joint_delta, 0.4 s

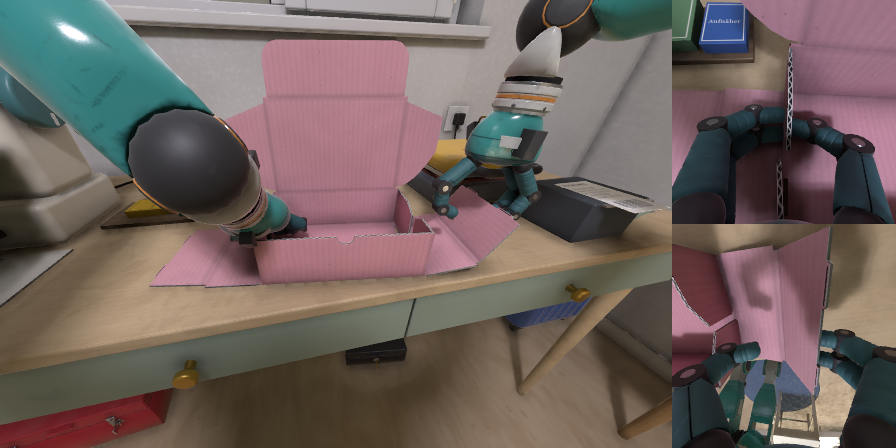R joints 89 66 -78 102 -89 72 -39, 489 -203 818, -3 10 -99, 7 -99 -11, 47, tips 0 -32 130, 12 32 131, -12 32 131. L joints 111 40 -123 117 -154 70 46, 516 109 776, 70 3 -71, 6 -100 2, 0, tips 0 9 128, 12 -6 130, -12 -6 131. Torso joints 432. Base. Head 0 31. Camera 192 0 990, 85 0 -52, 0 -100 0

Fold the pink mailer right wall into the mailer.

R464540512488513461435499t500500500i500500501m500498500 L487488494487482514508501t500486491i500514492m500513491 B500500500
